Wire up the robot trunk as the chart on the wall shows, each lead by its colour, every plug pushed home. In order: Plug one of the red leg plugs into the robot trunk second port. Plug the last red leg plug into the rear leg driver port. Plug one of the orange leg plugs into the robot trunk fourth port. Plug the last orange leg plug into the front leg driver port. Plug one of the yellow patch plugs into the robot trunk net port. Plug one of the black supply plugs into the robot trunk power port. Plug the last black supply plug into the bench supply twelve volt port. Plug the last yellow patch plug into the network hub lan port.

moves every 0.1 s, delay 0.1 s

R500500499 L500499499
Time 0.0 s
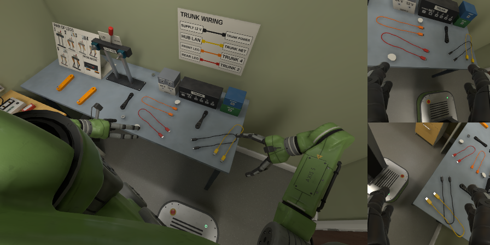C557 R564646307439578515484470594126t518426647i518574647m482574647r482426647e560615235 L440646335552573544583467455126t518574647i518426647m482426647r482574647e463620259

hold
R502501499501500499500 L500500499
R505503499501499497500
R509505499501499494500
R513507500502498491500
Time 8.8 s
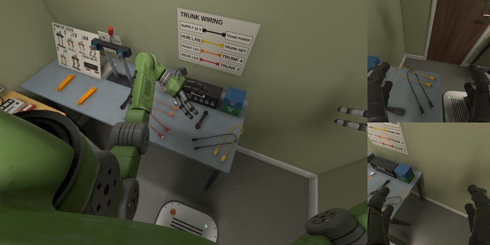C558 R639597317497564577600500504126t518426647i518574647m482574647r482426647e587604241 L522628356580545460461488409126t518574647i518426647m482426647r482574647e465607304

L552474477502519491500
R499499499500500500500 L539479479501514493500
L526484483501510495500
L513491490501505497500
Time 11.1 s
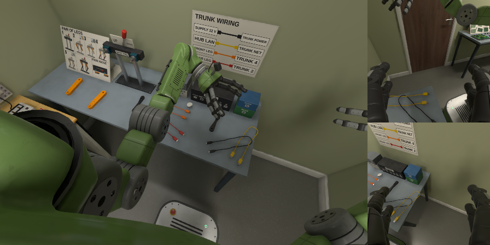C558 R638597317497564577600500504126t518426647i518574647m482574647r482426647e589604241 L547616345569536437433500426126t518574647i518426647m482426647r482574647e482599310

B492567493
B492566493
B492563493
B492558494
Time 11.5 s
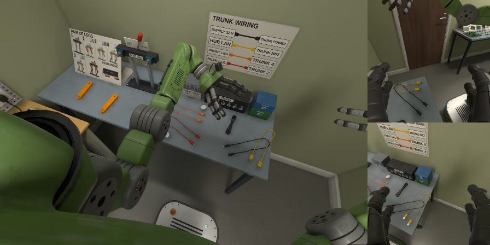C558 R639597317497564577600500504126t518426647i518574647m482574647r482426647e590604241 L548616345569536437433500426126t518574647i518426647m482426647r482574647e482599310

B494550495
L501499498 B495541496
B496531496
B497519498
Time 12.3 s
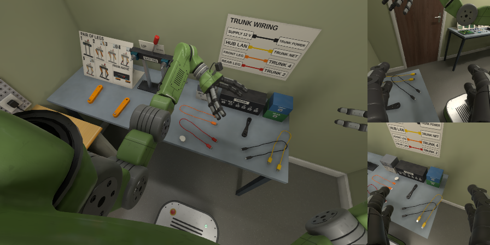C558 R639597317497564577600500504126t518426647i518574647m482574647r482426647e587604242 L548616345569536437433500426126t518574647i518426647m482426647r482574647e479599311

hold
hold
hold
R498502499 L498502499
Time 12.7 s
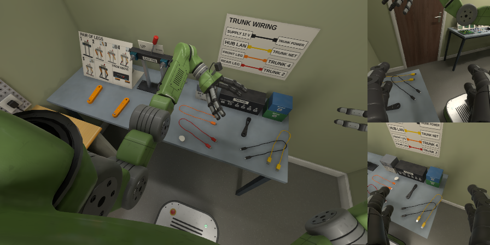C558 R639597317497564577600500504126t518426647i518574647m482574647r482426647e587604242 L548616345569536437433500426126t518574647i518426647m482426647r482574647e479599311

R500507499e501508501 L500507499e501507501
R500513499e501514501 L500513499e501514501
R500518499e501519501 L500518499e501519501
R499522499e500522500 L499522499e500521501
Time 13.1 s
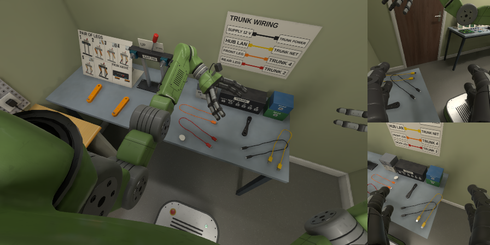C558 R638597317497564577600500504126t518426647i518574647m482574647r482426647e586604242 L548616345569536437433500426126t518574647i518426647m482426647r482574647e479598311

R498525499e499524500 L498526499e500524501
R498525499e499524500 L498525499e500524501
R499524499e500524501 L499523499e501524501
R499522499e501523501 L499522499e501523501
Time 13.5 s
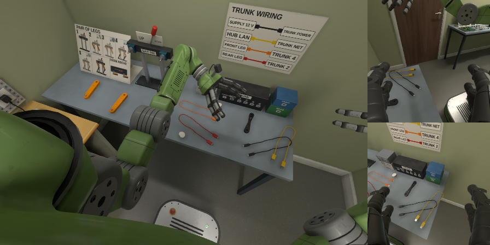C558 R639599317497564577600500504126t518426647i518574647m482574647r482426647e586604241 L548617345569536437433500426126t518574647i518426647m482426647r482574647e479598311

R499521499e501523501 L499522499e501522501
R499521500e501522501 L499522499e500522501
R499521500e501522501 L499520499e501522501
R498520499e501522501 L499521499e501522501
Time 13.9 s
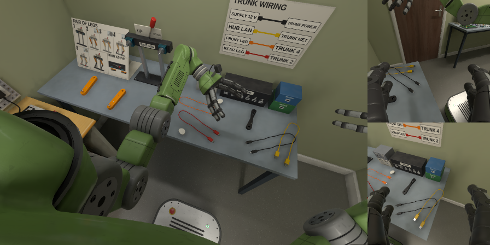C558 R639599317496564577600500504126t518426647i518574647m482574647r482426647e586604242 L548617345569536437433500426126t518574647i518426647m482426647r482574647e479598311

R498521499e500522501 L499521499e500522501
R499522499e500522500 L499522499e500522501
R499520499e501521501 L499520499e500521501
R499521499e501522501 L499521499e500521501
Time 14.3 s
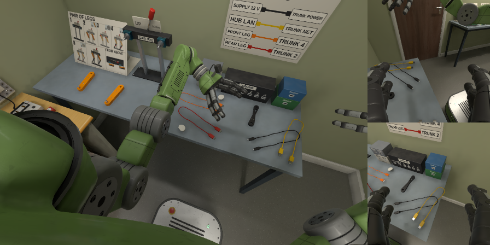C558 R639599317497564577600500504126t518426647i518574647m482574647r482426647e586605242 L548617345569536437433500426126t518574647i518426647m482426647r482574647e479600311

R499520499e501522501 L498521499e500521501
R499521499e500521501 L498521499e500521501
R499518499e501519501 L499519500e500520502
R499519499e500520501 L499519500e501520502
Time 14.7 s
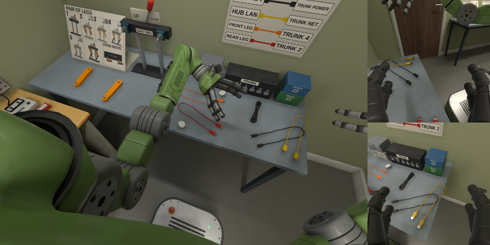C558 R639599317497564577600500504126t518426647i518574647m482574647r482426647e586604242 L548618345569536437433500426126t518574647i518426647m482426647r482574647e479598311

R499519499e501520501 L499519499e501520501
R499518499e501520501 L499518499e500520501
R499514499e502517502 L499515499e500518501
R499509500e502512502 L499510499e501514502
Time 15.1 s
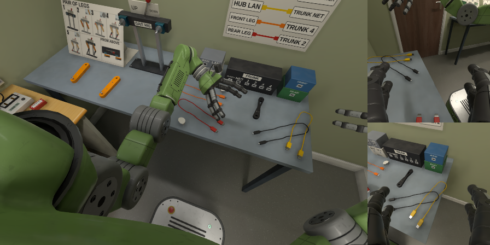C558 R639598317497564577600500504126t518426647i518574647m482574647r482426647e586604242 L548617345569536437433500426126t518574647i518426647m482426647r482574647e479598311

Le500507501
R498500499
hold
hold
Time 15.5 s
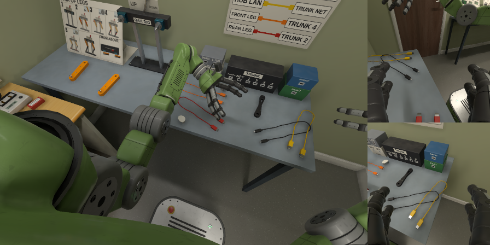C558 R639597317497564577600500504126t518426647i518574647m482574647r482426647e587605242 L548616345569536437433500426126t518574647i518426647m482426647r482574647e479599311

hold
L497503500t500497500i500503500m500503500r500497500
L494506501t500492500i500509500m500509500r500491500
L491510502t500488500i500512500m500512500r500488500
L489512502t500489500i500511500m500511500r500489500
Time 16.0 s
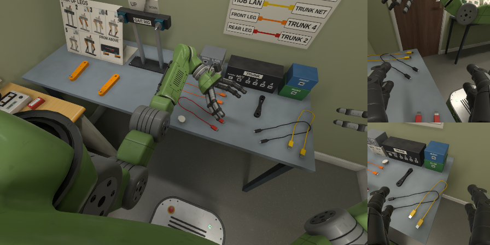C558 R639598317497564577600500504126t518426647i518574647m482574647r482426647e586605242 L547617345569536437433500426125t518570647i518430647m482430647r482570647e478600311

L487515502t500492500i500511500m500511500r500489500
L487516503500499500500t500494500i500511500m500511500r500489500
L486517503t500495500i500511500m500511500r500489500
L486517503t500495500i500511500m500511500r500489500
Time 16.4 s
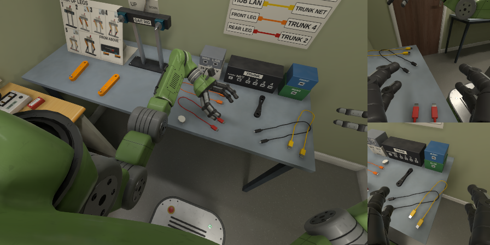C558 R639598317497564577600500504126t518426647i518574647m482574647r482426647e586605242 L542623346569536437433500426097t518558647i518445647m482445647r482555647e476602311

L486517503t500493500i500511500m500511500r500489500
L486517503t500492500i500511500m500511500r500489500
L487516503t500491500i500512500m500512500r500488500
L488515502500499500500t500491500i500512500m500512500r500488500
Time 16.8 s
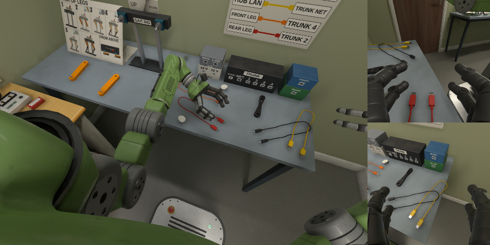C558 R639598317497564577600500504126t518426647i518574647m482574647r482426647e586605242 L537631348570536438433500425076t518550647i518458647m482458647r482542647e474603312

L489512502t500491500i500512500m500512500r500488500
L491511501t500491500i500512500m500512500r500488500
L493508501t500488500i500507500m500507500r500493500
L495506501t500488500i500506500m500506500r500494500
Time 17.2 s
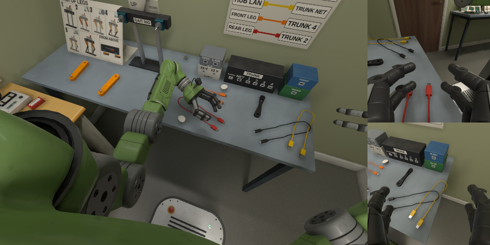C558 R639598317497564577600500504126t518426647i518574647m482574647r482426647e587605242 L533636349570535438434500425051t518539647i518472647m482472647r482528647e472605313

Lt500487500i500504500m500504500r500496500
L498500500t500496499i500508498m500508498r500492498
Lt500488496i500521493m500521493r500479493
Lt500497499i500503499m500503499r500497499
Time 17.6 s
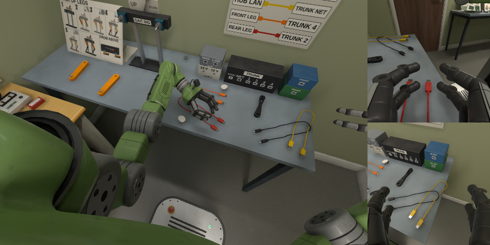C558 R639598317497564577600500504126t518426647i518574647m482574647r482426647e586605242 L532638349570536438434500425030t518525647i518478647m482478647r482522647e472605313

L500500499t500490498i500509497m500509497r500491497
L501503498t500502502i500489503m500489503r500511503
L502506496i500491503m500491503
L503510495
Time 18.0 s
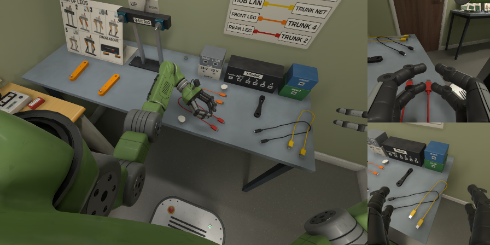C558 R639598317497564577600500504126t518426647i518574647m482574647r482426647e587605242 L532638350570536438434500425013t518517645i518488644m482488644r482512644e472606313

L504514494i500496501m500496501
L505516494t500501500
L505518494
L505517494501500499500
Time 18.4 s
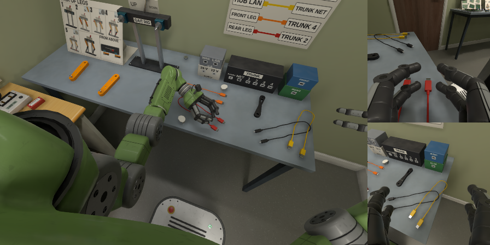C558 R639598317497564577600500504126t518426647i518574647m482574647r482426647e587605242 L534644348570536438434500425026t518521647i518479647m482479647r482521646e473610312

L505517495
L503515496
L502512497
L501509497
